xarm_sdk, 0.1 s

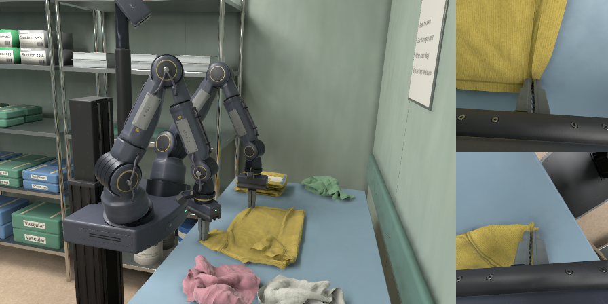R 306 -112 855, 0 1 -100, -85 52 1, 2. L 396 207 854, 1 0 -100, -100 1 -1, 2. Base. Camera 664 -1173 1409, -25 94 -24, 96 27 3
right.set_servo_cartesian([305.6, -111.7, 854.5, 179.6, 0.2, -121.3])
right.set_gripper_position(19)
left.set_servo_cartesian([396.0, 207.0, 854.5, -179.6, -0.1, -90.7])
left.set_gripper_position(15)
base.move(0.0, 0.0, 0.0)

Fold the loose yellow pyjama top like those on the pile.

right.set_servo_cartesian([306.0, -112.2, 852.2, 179.7, 0.1, -121.4])
right.set_gripper_position(38)
left.set_servo_cartesian([396.0, 207.7, 851.9, -179.8, -0.1, -90.6])
left.set_gripper_position(10)
base.move(-0.2, 0.0, 0.0)
